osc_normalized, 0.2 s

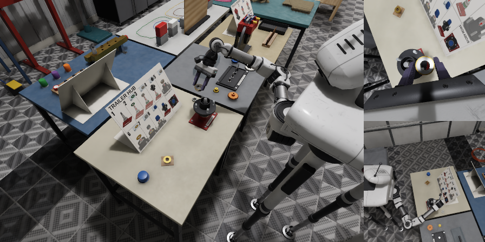R 713 -45 211, 2 50 -87, 100 -1 1, 47. Base. Camera 192 643 944, 44 -47 -77, -73 -68 0

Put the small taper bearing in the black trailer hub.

[-0.227, 0.054, 0.031, -0.004, 0.005, -0.002, 0.38, 0.000, 0.000, 0.000]
